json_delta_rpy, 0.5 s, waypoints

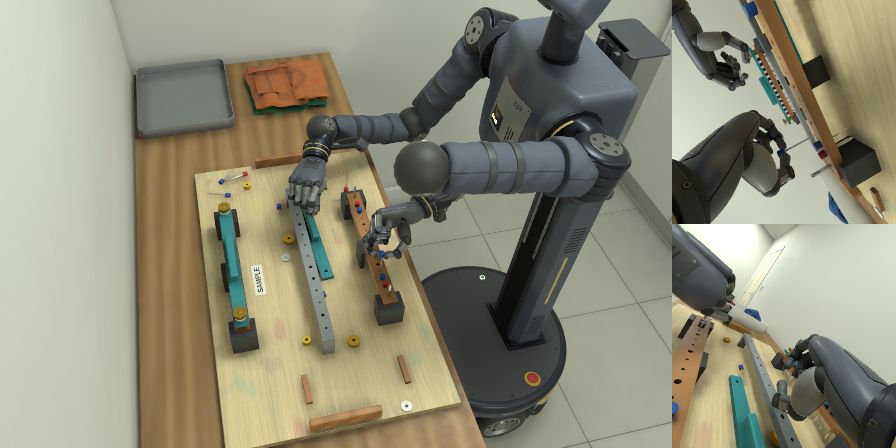R 543 -3 122, 22 59 -77, 34 69 63, 9, tips 17 30 106, 18 64 108, 7 43 74, -10 40 66, -21 39 59. L 432 153 135, 50 81 -29, -83 54 9, 1, tips 18 -34 106, 19 -56 108, 7 -45 63, -10 -43 56, -22 -42 51. Base. Camera 721 911 1143, -16 -65 -75, -97 23 1

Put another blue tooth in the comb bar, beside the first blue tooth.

{"right": {"position": {"x": 0.0, "y": 0.0, "z": -0.1}, "thumb": {"thumb_x": 0.0, "thumb_y": 0.1, "thumb_z": 0.0}, "index": {"index_x": 0.0, "index_y": -0.1, "index_z": -0.1}, "middle": {"middle_x": 0.0, "middle_y": 0.1, "middle_z": 0.2}, "ring": {"ring_x": -0.1, "ring_y": 0.0, "ring_z": -0.2}, "little": {"little_x": 0.3, "little_y": 0.0, "little_z": 0.0}}, "left": {"position": {"x": 0.6, "y": -1.1, "z": -4.9}, "rotation": {"roll": -0.6, "pitch": -0.4, "yaw": 0.0}, "grip": 0.00, "thumb": {"thumb_x": 1.1, "thumb_y": -5.1, "thumb_z": -2.5}, "index": {"index_x": 0.4, "index_y": 4.5, "index_z": -2.9}, "middle": {"middle_x": 0.0, "middle_y": -0.1, "middle_z": 0.0}, "ring": {"ring_x": -0.2, "ring_y": 0.6, "ring_z": 0.4}, "little": {"little_x": 0.4, "little_y": 0.0, "little_z": 0.1}}}
